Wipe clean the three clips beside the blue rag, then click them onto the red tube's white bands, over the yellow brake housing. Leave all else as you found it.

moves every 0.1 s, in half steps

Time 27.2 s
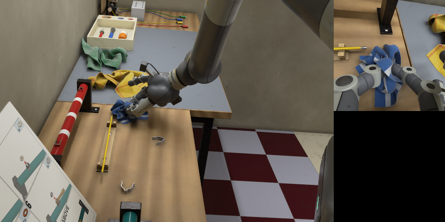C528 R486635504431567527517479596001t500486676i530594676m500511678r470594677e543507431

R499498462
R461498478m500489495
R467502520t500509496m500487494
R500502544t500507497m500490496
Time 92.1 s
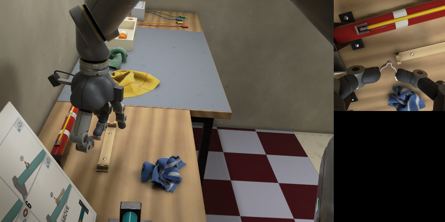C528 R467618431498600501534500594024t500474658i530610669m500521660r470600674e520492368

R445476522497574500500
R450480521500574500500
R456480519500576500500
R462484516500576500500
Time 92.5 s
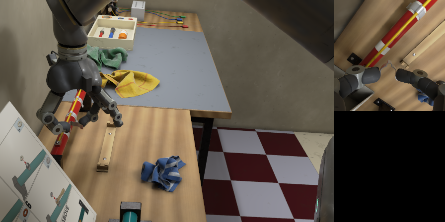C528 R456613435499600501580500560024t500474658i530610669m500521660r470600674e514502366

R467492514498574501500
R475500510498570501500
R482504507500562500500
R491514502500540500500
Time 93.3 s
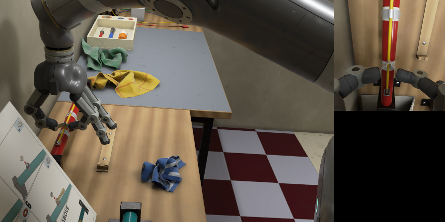C528 R450617437500600500600500502024t500474658i530610669m500521660r470600674e508514365

R501520502
R501520502
R500520500
R500522500t500502499i500502498m500496499r500502499
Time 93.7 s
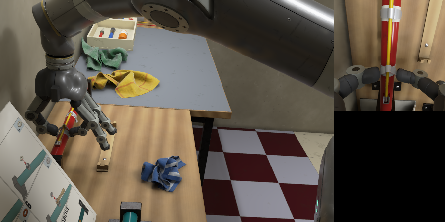C528 R450621438500600500600500503024t500474658i530610669m500521660r470600674e507516365

R502520499i500504497m500497499r500505497
R502516499i500505496r500506497
R500512497i500505497r500504498
Rt500501500i500501499m500499500r500498501
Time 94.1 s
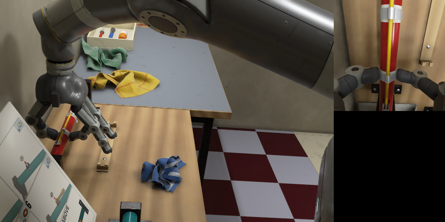C528 R450624438500600500600500503025t500473657i530610669m500521659r470606671e506518365

R500506497t500499500i500499501m500501500r500495502
Rt500498500m500502500r500496502
Rt500496500m500504500
hold
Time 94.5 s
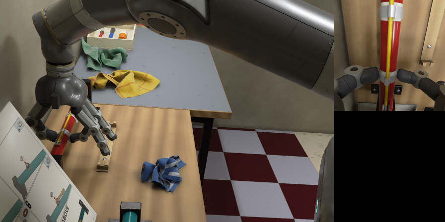C528 R450625437500600500600500503029t500471657i530609669m500523660r470601673e506518365

hold
Rt500501500i500507495m500502500r500511494
Ri500510493m500502500r500515491
Rr500516489
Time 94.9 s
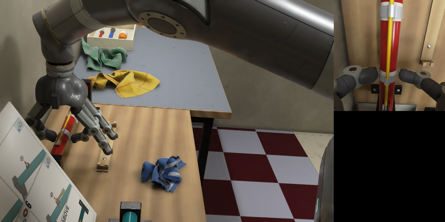C528 R450625437500600500600500503032t500470657i530615666m500526660r470610668e506518365

Ri500506495r500513490
Ri500505496r500509493
Ri500505496r500506495
Ri500505496
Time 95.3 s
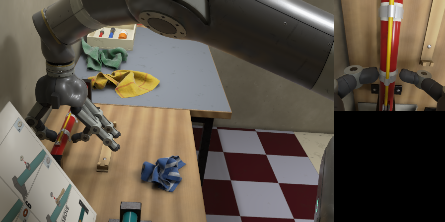C528 R450625437500600500600500503033t500471657i530620661m500526660r470623658e506518365

R500502503i500505495
Rt500504500m500496500
Rt500505500i500503497m500495500
hold
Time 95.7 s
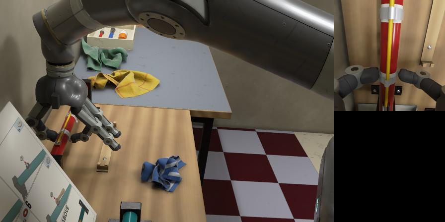C528 R450625438500600500600500503028t500473658i530620661m500524660r470624657e506518366

Rt500499500m500495500
Rt500501499m500497498
Rt500507497i500501499m500488494r500495505
Rt500513494i500497502m500481489r500493506
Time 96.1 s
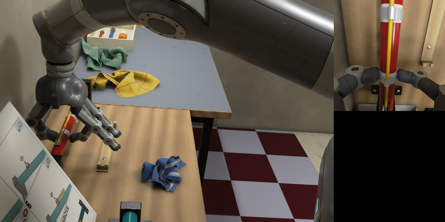C528 R450625438500600500600500503024t500473657i530620661m500521659r470624658e506518366

Rt500515493i500494505m500479489r500493506
R500500500t500516492i500494505m500478488r500492506
R500498500i500495503m500478489r500492506
R500494500t500516492i500496503r500492506
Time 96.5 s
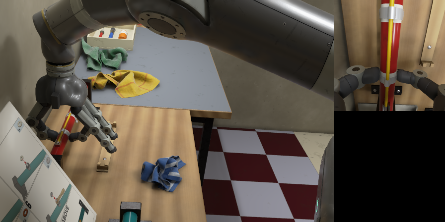C528 R450625438500600500600500503023t500474658i530611668m500520659r470614666e506518366

R500494503i500496503r500492505
Ri500495503r500492505
R500504503i500498501
R501508502r500494503
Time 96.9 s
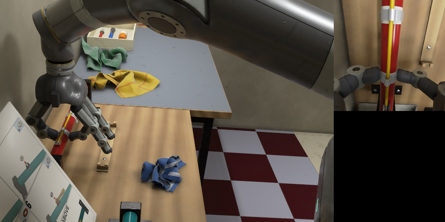C528 R450625439500600500600500503023t500474658i530606671m500520659r470605672e506518366

R500512500i500498501
R502516499i500496502r500496502
R502522499i500495503r500495502
R502526499
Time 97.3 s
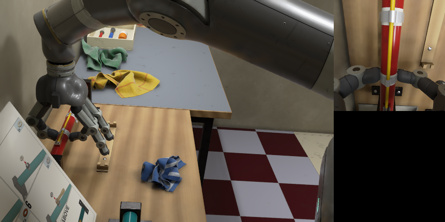C528 R449625439499600500600501503023t500475657i530603673m500520659r470599674e506519366

R503530497i500496502m500477488r500496502
R503534497
R503534497t500513495i500499500m500480491
R503532497t500511497i500500499m500483494r500502499
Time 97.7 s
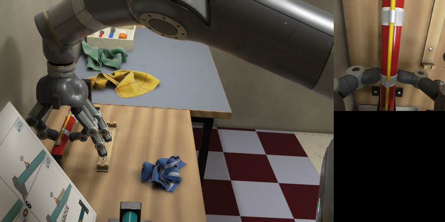C528 R449626439498600501600502503023t500474656i530600675m500521657r470595676e506519366

R503524497t500508498m500486497r500505497
R503514497t500506500i500504498m500490499r500508496
R503508497t500504500i500508496m500494500r500510495
R503502497i500509495m500494500r500510494
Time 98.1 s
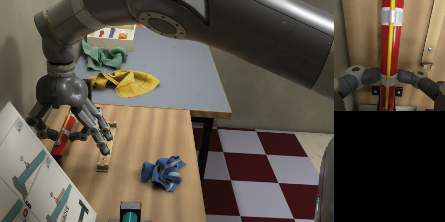C528 R450625439499600500600501503023t500474657i530604672m500521658r470603672e506518366

R502498499i500508495m500494499r500508495
R502498499t500505499m500493498
R502498499m500492496r500503498
Rt500506498m500491496
Rt500507498m500490495
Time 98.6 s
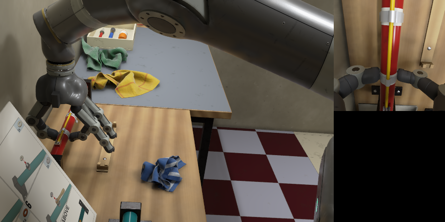C528 R450625439500600500600500503023t500474658i530611667m500521660r470612667e506518366

hold
Rt500507497i500499501m500489494r500499501
R502502499
R502504499t500506498i500498501m500490495r500498501
Rt500502500i500499500m500497499r500499500
Rt500499500i500501499m500501500r500501499
Rt500498500m500502500
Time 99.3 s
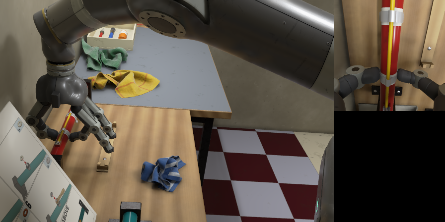C528 R450625439500600500600500503025t500473658i530610668m500521660r470610668e506518366

Rt500496500m500503500
Rm500503500
Rt500497500
Rt500501500i500505496m500503500r500505496
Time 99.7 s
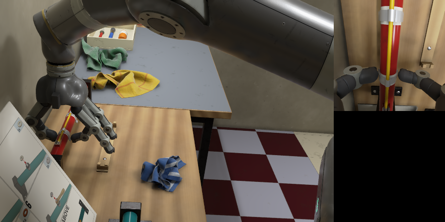C528 R450625438500600500600500503032t500470658i530611667m500525660r470611667e506519366

Rt500501500i500509493r500509493
Ri500510493r500510493
Ri500507495r500507495
Ri500505496r500505496
hold
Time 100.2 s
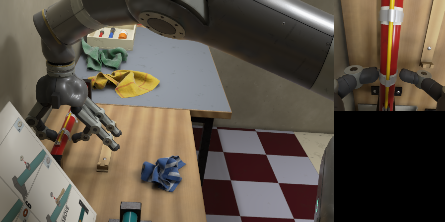C528 R450625439500600500600500503032t500471657i530623659m500526660r470623658e506519366

Ri500503498
hold
Rt500504500m500496500r500501499
Rt500505500m500495500
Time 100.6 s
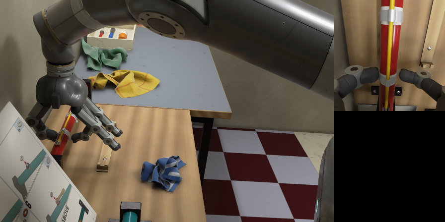C528 R450625439500600500600500503029t500472658i530623658m500525660r470624657e506519366

Rm500495500
Rt500499500m500495500
Rt500499500m500499500
Rt500505498i500500499m500491496r500497503
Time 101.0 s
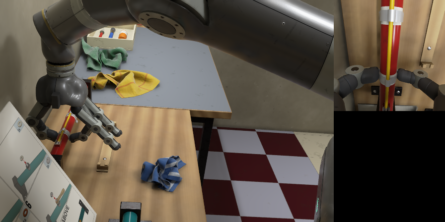C528 R450625439500600500600500503026t500472658i530623659m500521660r470625657e506519366

Rt500512495i500497503m500483491r500493506
Rt500516492i500493505m500478486r500493506
Ri500492506m500479487r500492506
R500494500t500516493i500492506m500477488r500492506
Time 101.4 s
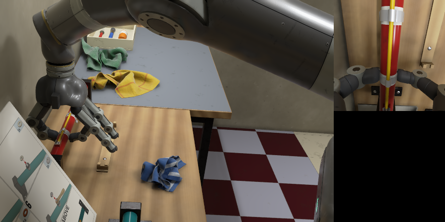C528 R450626438500600500600500503022t500475657i530614666m500519659r470616664e506519366

R500492500i500492505r500492506
R500494500i500492505r500492505
R502500499t500515492i500493504m500477486r500492505
R502508499i500492505r500492505
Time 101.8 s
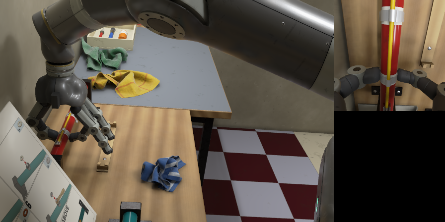C528 R450625438500600500600500503021t500475658i530605671m500520660r470606671e506519366

R502516499i500493504r500492505
R502524499
R502530499m500477489
R502534499
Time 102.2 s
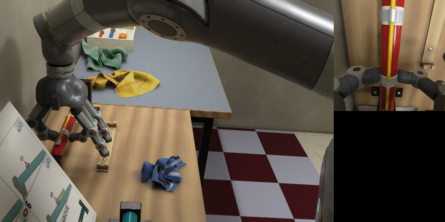C528 R449626439499600501600501503021t500476656i530599675m500520657r470600675e506519366

R502538499i500498501m500477490
R502540499
R502536499
R502526499t500512497m500478493
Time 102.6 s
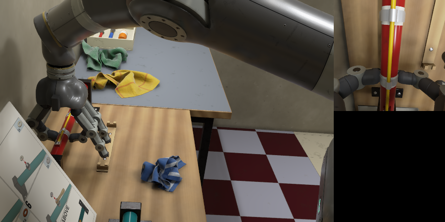C528 R449627439499600501600501503022t500476654i530598675m500521655r470599675e505520367

R502514499t500510499i500500499m500482496r500501499
R502504499i500501499m500483496r500502498
R502496499t500510497i500503498m500483495
R502494499t500511496m500482493r500501499
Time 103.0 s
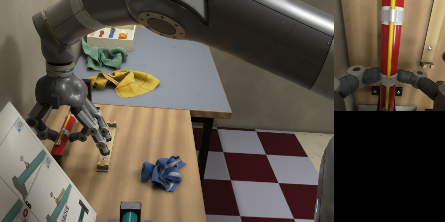C528 R450625438500600500600500503022t500475657i530599674m500520659r470601673e506519366

R502494499t500512495m500481491
hold
Rt500513493m500480489r500499501
Rt500514493i500499501m500479489r500498501
hold
Rt500511494m500483491
Rt500504498i500500499m500494497r500501500
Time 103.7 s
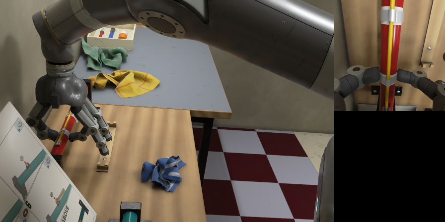C528 R450625438500600500600500503022t500475658i530599675m500520660r470599674e506518366

Rt500499500i500501499m500501500r500502499
Rt500498500m500502500
Rt500497500m500503500
Rt500496500m500503500
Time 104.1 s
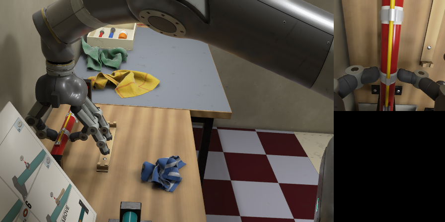C528 R450625438500600500600500503028t500472658i530600674m500523660r470601674e506518366

Rt500495500i500512493m500506500r500512493
Rt500498500i500516490r500516490
Ri500516490r500516489
Rt500501500i500512491m500501500r500513490
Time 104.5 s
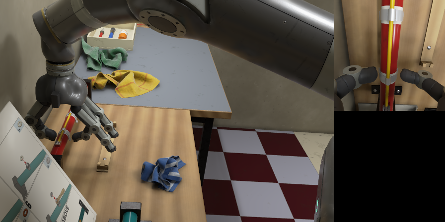C528 R450625438500600500600500503036t500469658i530617664m500528660r470617663e506518366

R500496500t500498500i500509493m500503500r500509493
R500476500t500498500i500506495r500506495
R503452500i500504497
R512436498501494502500i500502498
